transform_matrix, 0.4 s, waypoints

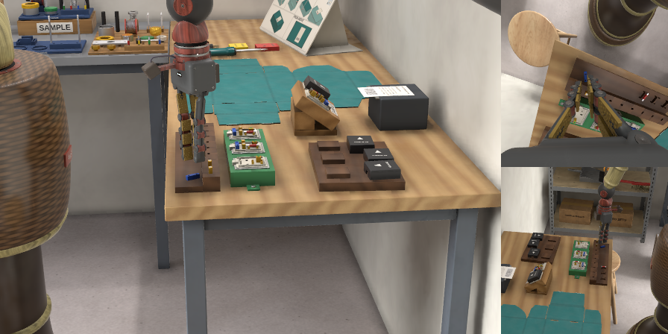R 464 -98 69, 1 0 -100, -49 87 0, 12. Base. Camera 569 -1565 603, 0 93 -36, 100 0 -1
matrix: -0.871 -0.492 0.008 0.464 -0.492 0.871 -0.001 -0.098 -0.007 -0.005 -1.000 0.069; gripper: 0.012
base: 0.000 0.000 0.000

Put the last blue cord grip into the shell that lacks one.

matrix: -0.856 -0.516 0.001 0.456 -0.516 0.856 0.003 -0.100 -0.002 0.002 -1.000 0.067
